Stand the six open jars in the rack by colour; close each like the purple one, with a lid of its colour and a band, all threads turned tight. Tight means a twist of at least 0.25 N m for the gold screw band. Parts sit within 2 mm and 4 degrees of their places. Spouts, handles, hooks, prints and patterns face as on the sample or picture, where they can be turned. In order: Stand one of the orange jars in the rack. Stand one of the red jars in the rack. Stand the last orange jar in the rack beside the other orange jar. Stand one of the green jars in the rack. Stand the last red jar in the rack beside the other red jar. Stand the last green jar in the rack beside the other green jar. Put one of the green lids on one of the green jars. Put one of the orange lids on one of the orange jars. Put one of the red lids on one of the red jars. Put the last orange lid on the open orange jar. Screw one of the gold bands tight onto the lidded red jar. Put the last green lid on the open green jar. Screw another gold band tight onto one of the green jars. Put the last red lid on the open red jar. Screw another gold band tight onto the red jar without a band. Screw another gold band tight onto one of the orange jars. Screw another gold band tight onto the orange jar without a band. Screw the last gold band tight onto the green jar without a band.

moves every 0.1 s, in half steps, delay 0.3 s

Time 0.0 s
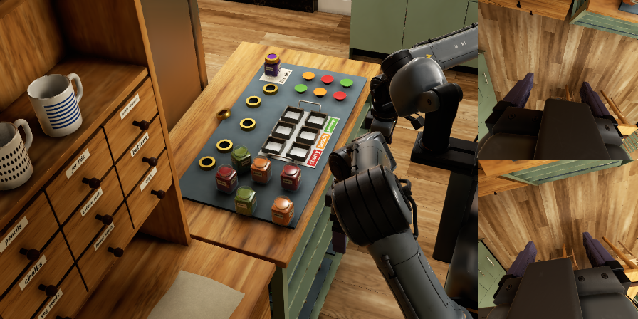C542 R573769541500600500541500591094e645684549 L539760467500600500541500591094e534658393

hold
R500498500 L500498500
R500490500e500492500 L500492500e500492500
R500482500e500482500 L500482500e500482500
R500474500e500472500 L500474500e499472502
R500468500e499466502 L500466500e499466502
R500460500e500460500 L500460500e500460500
R500452500e501456498 L500454500e502458499
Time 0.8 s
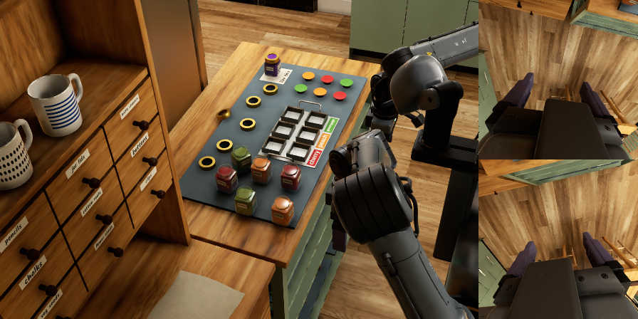C542 R573766541500600500541500591094e645681549 L539757467500600500541500591094e534654393

R500448500e501454496 L500448500e503456497
R500452500e501456498 L500452500e501458496
R500458500e500460500 L500458500e500460500
R500462500e500460500 L500460500e500460500
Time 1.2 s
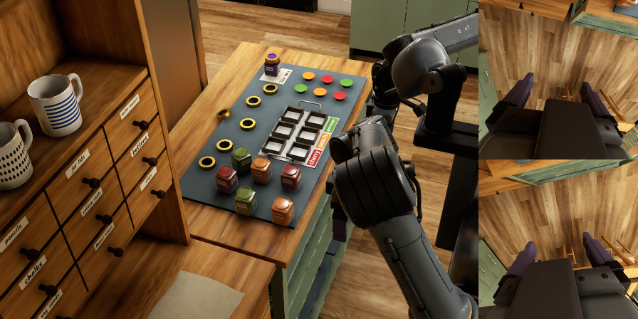C542 R573756541500600500541500591094e646671549 L539747467500600500541500591094e535644393

R500464500e499460502 L500462500e499460502
R500462500e499460502 L500462500e499460502
R500458500e500460500 L500460500e500460500
R500460500e500460500 L500460500e500460500
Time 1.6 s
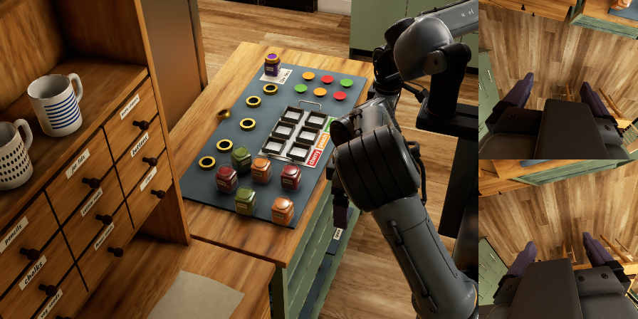C542 R573747541500600500541500591094e646662549 L539737467500600500541500591094e535635393

R500460500e500458500 L500458500e500460500
R500462500e500460500 L500460500e500460500
R500462500e500462500 L500462500e499462502
R500460500e500460500 L500460500e500460500
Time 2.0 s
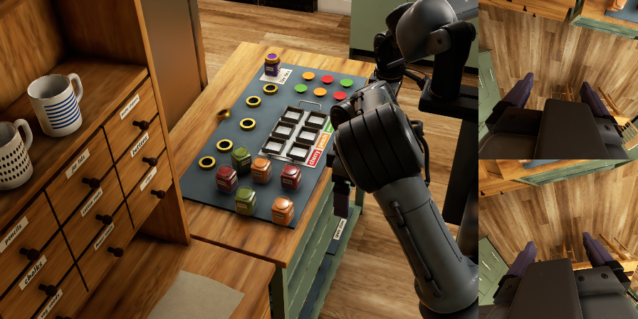C542 R573738541500600500541500591094e646653549 L539728467500600500541500591094e535626393

R500460500e500460500 L500462500e500460500
R500460500e500460500 L500460500e500460500
R500462500e500462500 L500462500e499460502
R500462500e500460500 L500460500e500460500
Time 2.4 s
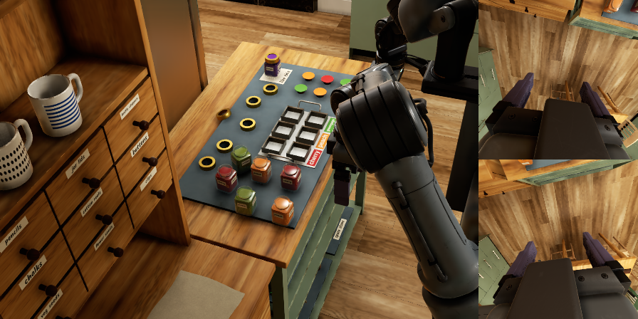C542 R573729541500600500541500591094e646644549 L539719467500600500541500591094e535617393

R500460500e500460500 L500460500e500460500
R500460500e500460500 L500460500e500460500
R500460500e500460500 L500460500e500460500
R500460500e500460500 L500460500e500460500
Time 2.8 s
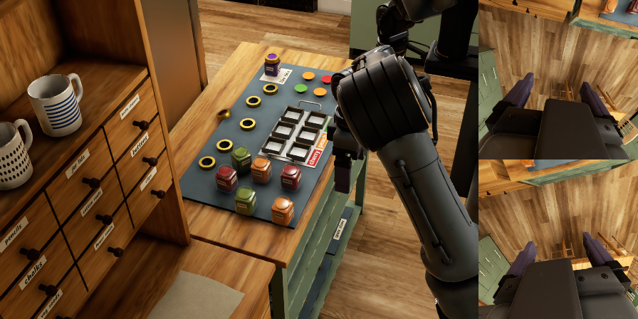C542 R573720541500600500541500591094e646635549 L539710467500600500541500591094e535608393

R500460500e500460500 L500462500e500460500
R500462500e500462500 L500462500e499460502
R500460500e500460500 L500460500e500460500
R500462500e499462502 L500462500e499460502
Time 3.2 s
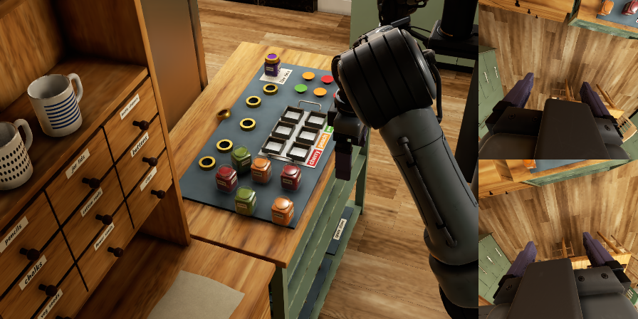C542 R573711541500600500541500591094e646626549 L539701467500600500541500591094e535599393

R500468500e499464504 L500468500e497462503
R500478500e497470503 L500478500e496470505
R500486500e499482502 L500486500e499482504
hold
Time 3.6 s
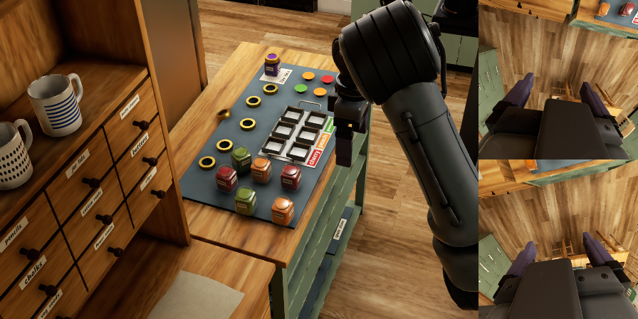C542 R573702541500600500541500591094e645617549 L539693467500600500541500591094e534590393

hold
hold
hold
hold
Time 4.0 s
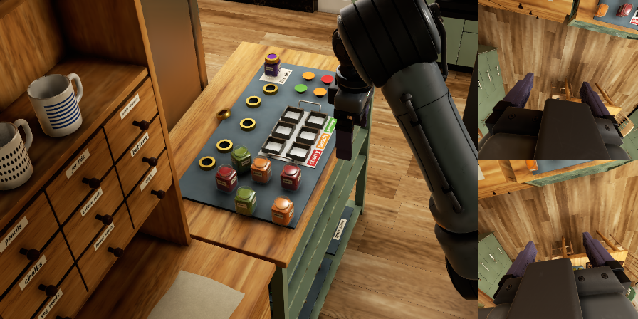C542 R573700541500600500541500591094e645615550 L539691467500600500541500591094e534588394

R494520505499496502476e496498501
R486546511496490505500e493502504
R478566518497486512500e495526517
R467578526499482518500e501552532
R458582529503480526500e508568536
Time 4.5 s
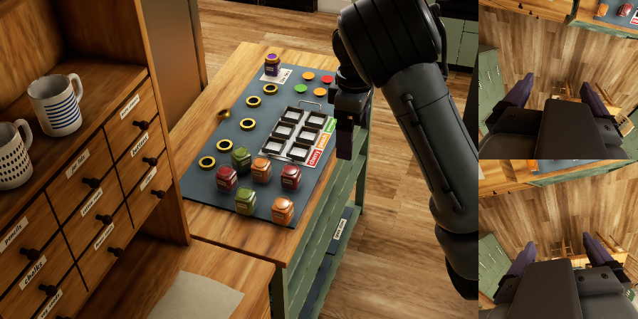C542 R571705542498600499538502592094e644615550 L539690467500600500541500591094e534588394

R454582534507480531500
R452580536511484533500
R451578538515488534500
R451578538519494533500
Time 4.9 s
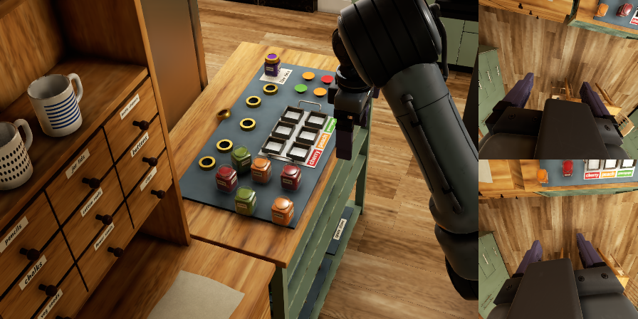C542 R563723549481598499523506597070e646629557 L539690467500600500541500591094e534588393

R454580534521500533500
R457582531520504531500
R461582532521510527500
R465586527522516523500
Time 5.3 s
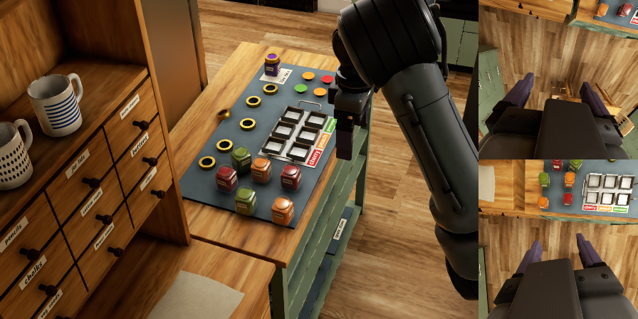C542 R552741557457590509517498598070e649647561 L539690467500600500541500591094e534588393

R469588520521522521500
R473588515520528516500
R477586508519534512500
R482580497515542505500
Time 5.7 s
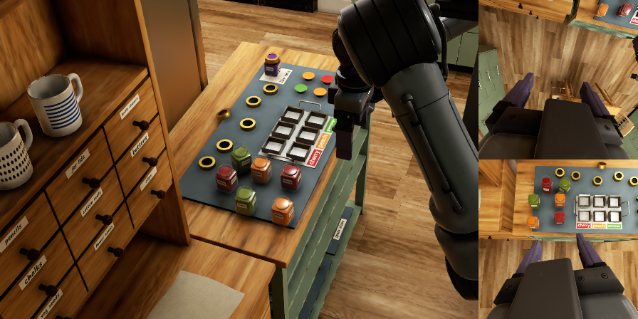C542 R544760563444578528529487595070e651673561 L539690467500600500541500591094e534588393

R488570486511546499500
R490554476506546495500
R496540465498546491500
R502530459491546489500
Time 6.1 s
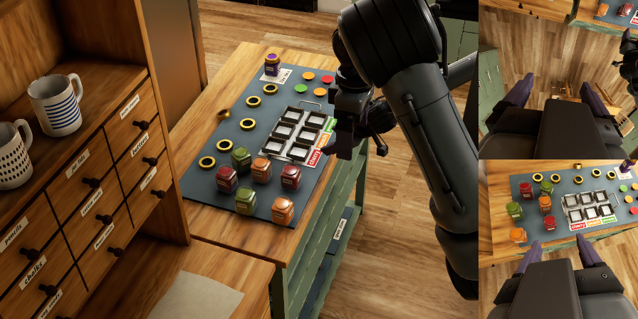C542 R541778563454572552556478580070e649704550 L539690467500600500541500591094e534588394

R509524457484544489500
R517522457478540489500
R525524459471536491500
R530530463466532494500
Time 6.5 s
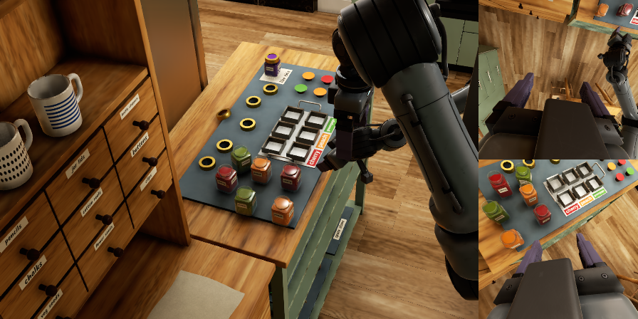C542 R541785554479578559579477557070e639722539 L539690467500600500541500591094e534588394

R535534467464528495500
R538538472463526499500
R540542477460526501500
R542546479460524501500
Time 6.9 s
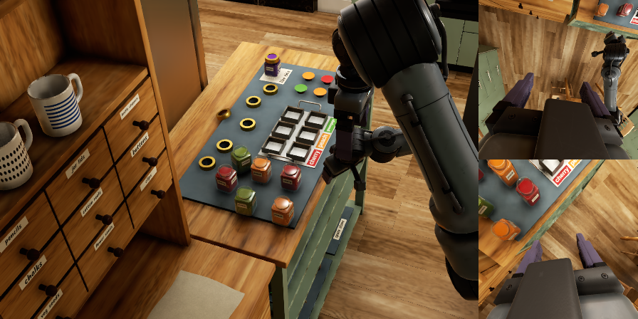C542 R548792546497592540590485541070e639738514 L539690467500600500541500591094e534588393

R539546480462522503500
R531538486470518502500
R521528492479512500500
R511512499489506501500
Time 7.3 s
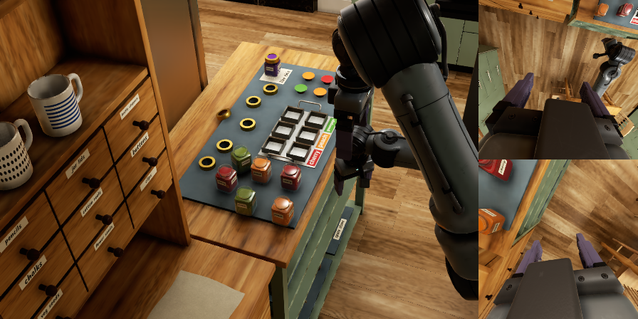C542 R557802540500600510596497526070e632746484 L539690467500600500541500591094e534588393

hold
hold
R499500502
hold
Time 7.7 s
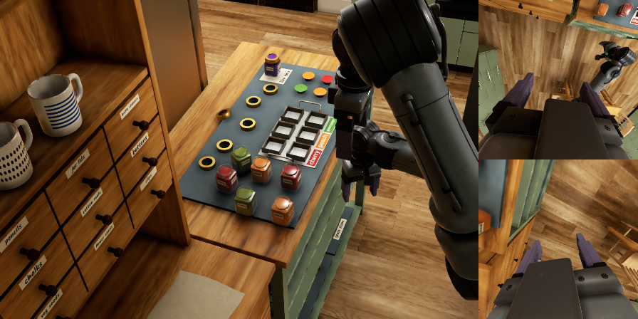C542 R560806539500600499598500521070e626746477 L539690467500600500541500591094e534588393

B499496505
B498490515
B496483526
B495477536
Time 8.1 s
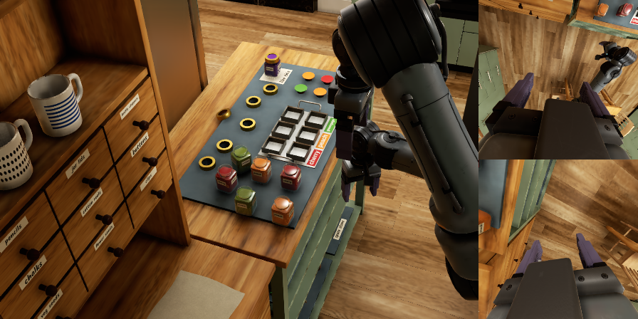C542 R559806539500600500598500522070e626746478 L539690467500600500541500591094e535588394

B493471545
B492465553
B492460560
B492456566
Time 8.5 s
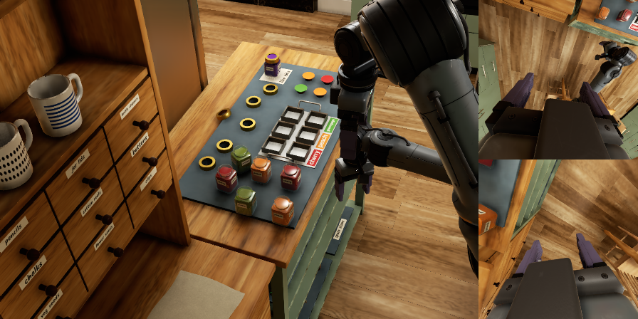C542 R553806542500600500595500532070e626746488 L541690468500600500531500595094e544588394

B492453572
B491451575
B491450577
B491449577
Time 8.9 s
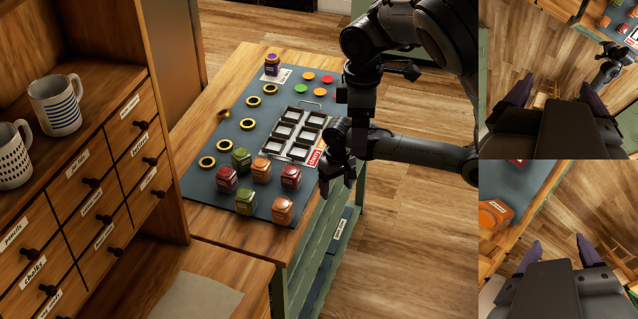C542 R541806545500600500586500550070e623746508 L544690470500600500511500599094e562588399

B491450576
B491452574
B491454570
B492457565
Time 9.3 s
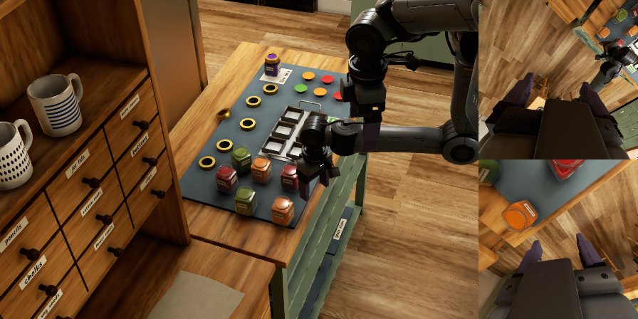C542 R525806546500600500572500570070e614746529 L546690473500600500487500599094e580588408

B492462558
B493467550
B494473542
B495479533
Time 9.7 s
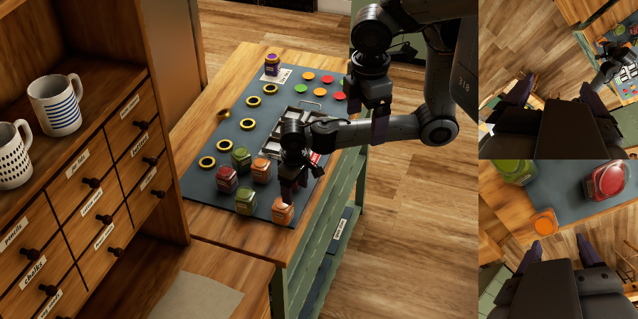C542 R512806544500600500556500583070e603746545 L547690477500600500467500594094e594588420

B497485523
B498492512
hold
hold
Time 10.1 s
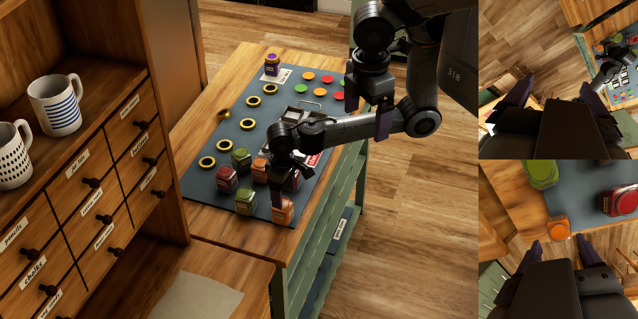C542 R506806541500600500547500588070e596746552 L548690479500600500457500590094e601588427

hold
hold
hold
R500516506
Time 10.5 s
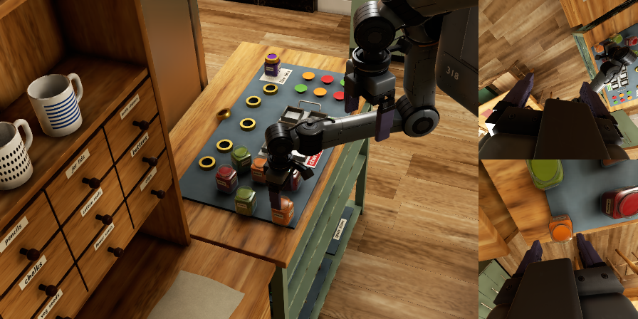C542 R506806541500600500547500588070e595746553 L548690479500600500457500590094e601588428

R500534513500502500500
R501548511
R500556506
R499546502
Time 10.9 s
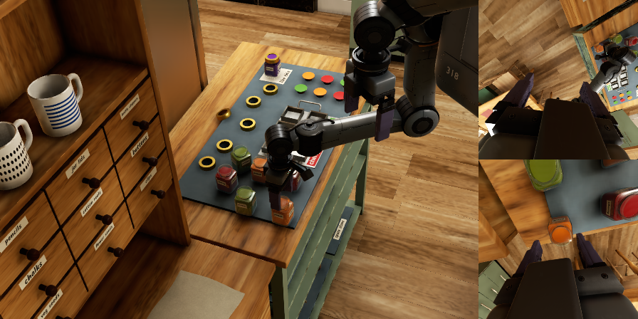C542 R506809542500600500547500588070e595746552 L548690479500600500457500590094e601588428

R500530500
R500514500
hold
hold
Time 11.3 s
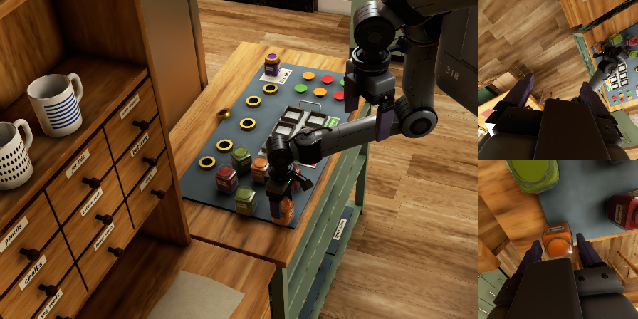C542 R506819543500600500547500588070e594746552 L548690479500600500457500590094e601588428

hold
R500500500500500500474
hold
hold
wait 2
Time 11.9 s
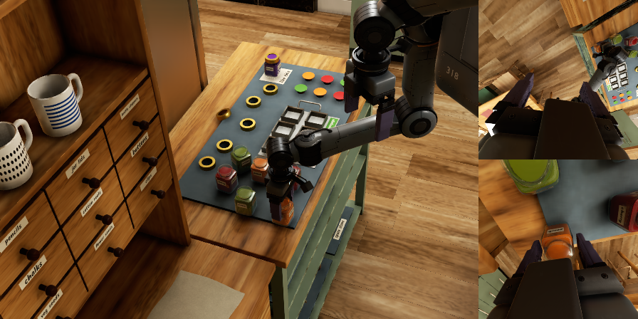C542 R506820543500600500547500588067e594746552 L548690479500600500457500590094e601588428

hold
R500486500
R500462500
R498430501
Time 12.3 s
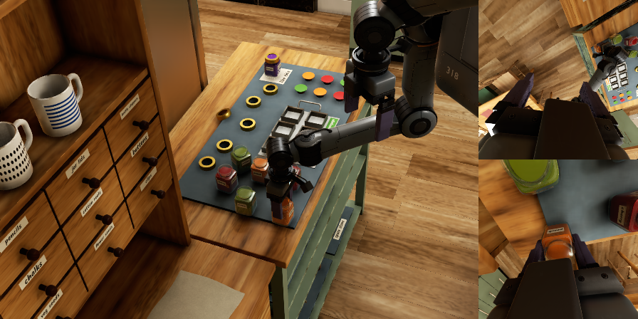C542 R506820543500600500547500588055e594746552 L548690479500600500457500590094e601588428

R499398504
R507400527
R518428566
R530460596500498500500
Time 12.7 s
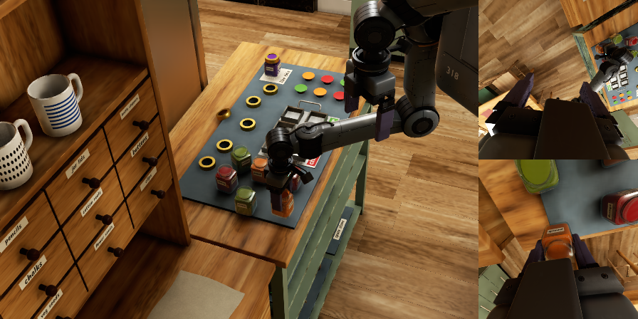C542 R506805544500600500547500588055e596746552 L548690479500600500457500590094e601588428

R533490612
R534506617501498498500
R532510618502496499500
R532510618
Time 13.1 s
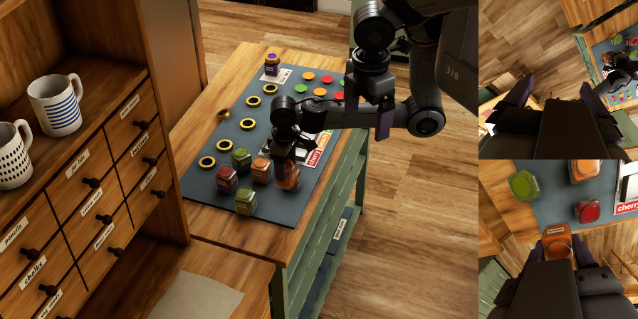C542 R511795563500600499547501589055e601745550 L548690479500600500457500590094e601588428

R534512619500498500500
R534510619500496500500
R532510618
R533510620502498501500
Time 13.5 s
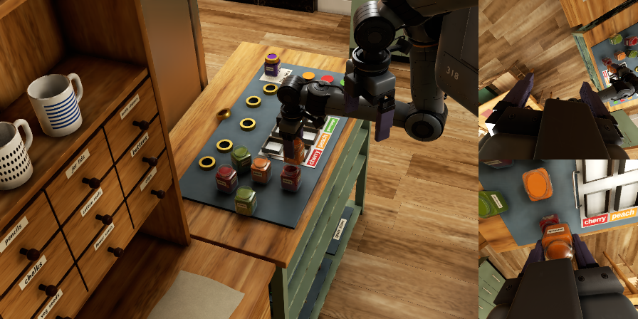C542 R519798589500600499544500590055e599746546 L548690479500600500457500590094e601588428

R532508618502498501500
R530514615502498501500
R530526611502496501500
R523536584
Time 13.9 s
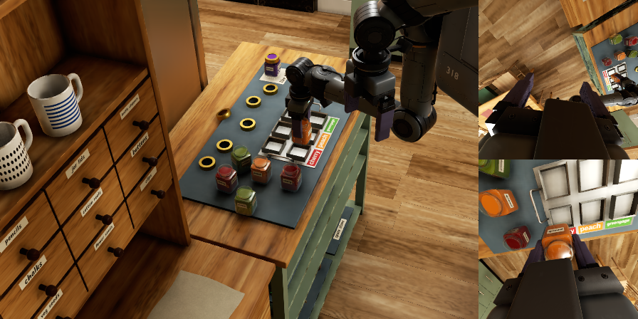C542 R527801614500600499543500590055e590746550 L548690479500600500457500590094e601588428

R512544545
R502538515
R501518504
R499502502
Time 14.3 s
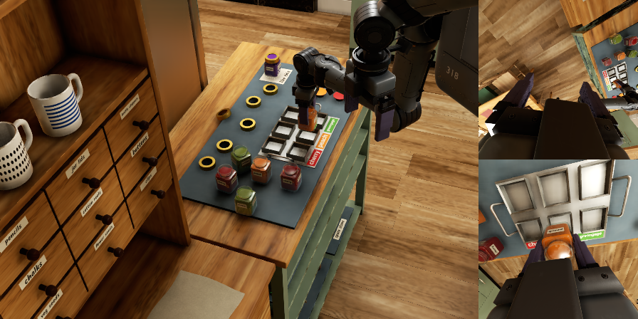C542 R532808632500600500541500591055e584746559 L548690479500600500457500590094e601588428

hold
hold
R498510501
R499520504499500498500
R499524502
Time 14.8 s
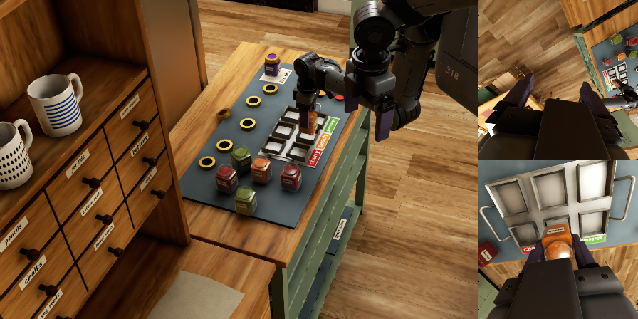C542 R532811633500600500541500591055e585746559 L548690479500600500457500590094e601588428

R498522501
R498522499
R500518500
R500510500
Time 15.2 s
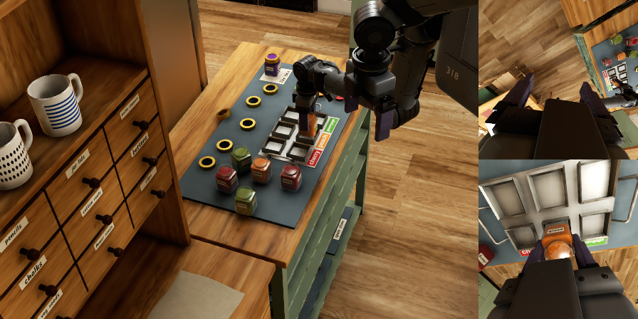C542 R532816633501600500541500591055e584746561 L548690479500600500457500590094e601588428

hold
hold
R500498500
hold
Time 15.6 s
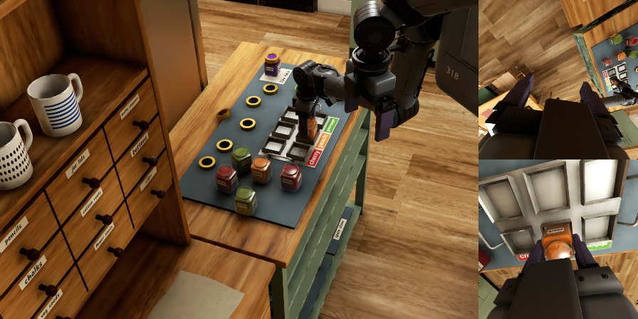C542 R532819633501600500541500591055e584746562 L548690479500600500457500590094e601588428

hold
hold
R500500500500500500515
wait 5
R500490500
R499470502
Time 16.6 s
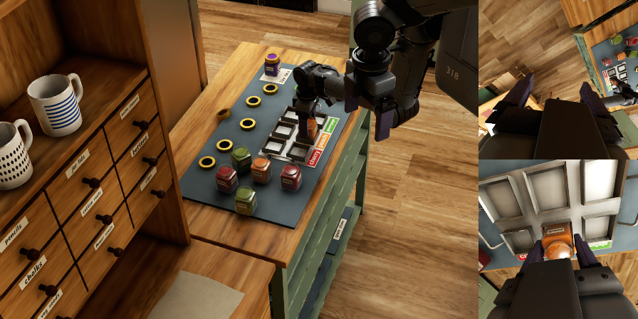C542 R532819633501600500541500591070e584746562 L548690479500600500457500590094e601588428

R497444497
R494418484
R489418461
R476452428
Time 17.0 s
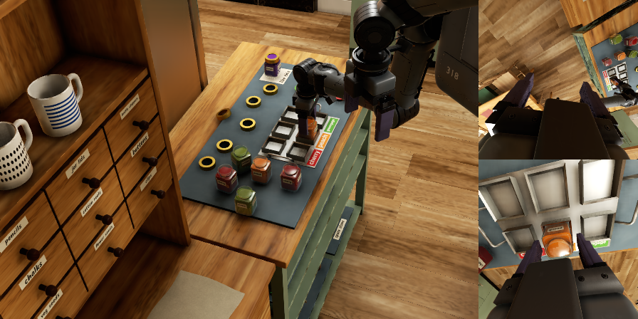C542 R532814633501600500541500591070e584746560 L548690479500600500457500590094e601588428

R467488400
R466508390
R466514390
R465516392
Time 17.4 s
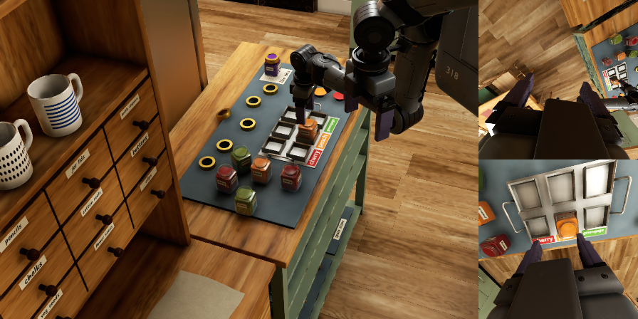C542 R528800621501600500541500591070e588746552 L548690479500600500457500590094e601588428

R465516392499500502500
R465514394
R470516405
R480516434
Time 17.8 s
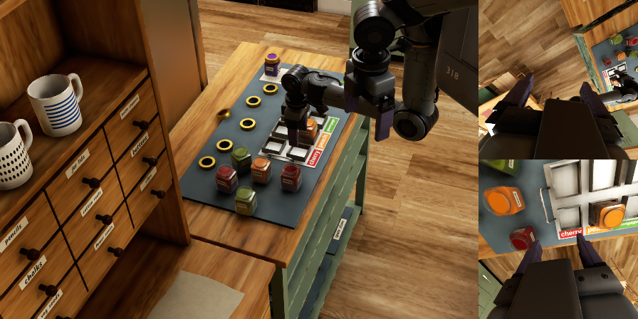C542 R520803597501600500541499591070e597746548 L548690479500600500457500590094e601588428

R488514463
R494508486
hold
hold
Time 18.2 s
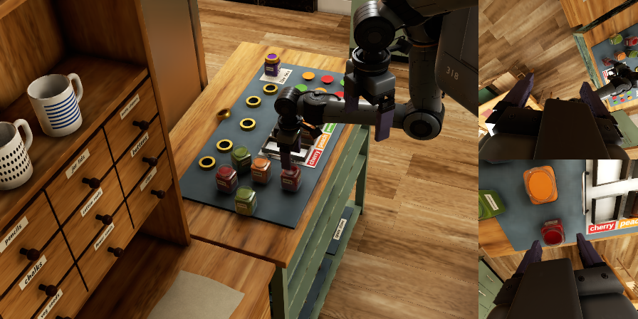C542 R514807579500600500541500591070e599746549 L548690479500600500457500590094e601588428

R502500501
hold
R500502500
R500512500
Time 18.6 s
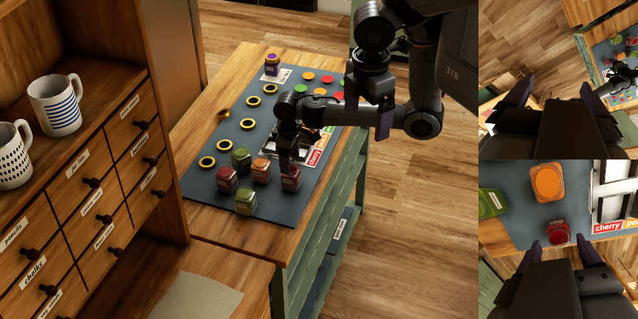C542 R514807578500600500541500591070e599746548 L548690479500600500457500590094e601588428

R500528500
R502542501
R502548501
R500542500
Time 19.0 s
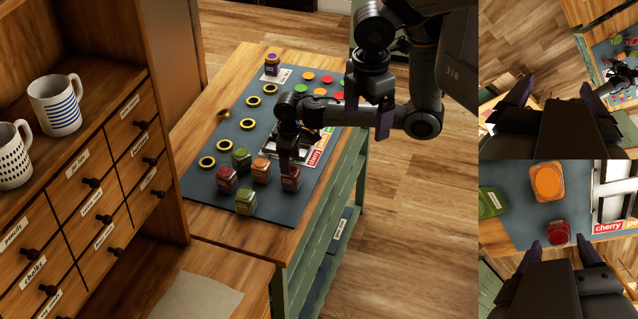C542 R514809578500600500541500591070e599746548 L548690479500600500457500590094e601588428

R500528500
R500514500
R500506500
hold
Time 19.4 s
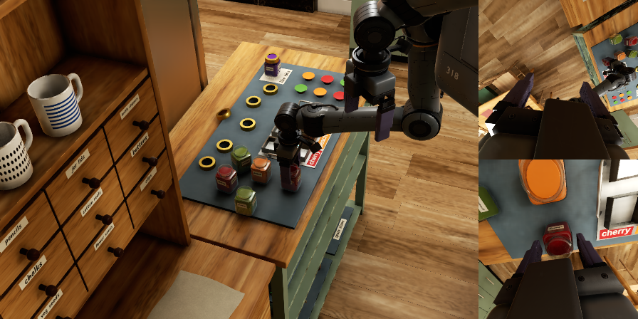C542 R514819578500600500541500591070e598746549 L548690479500600500457500590094e601588428

R500498500500502500500
R500498500
R500500500500500500474
hold
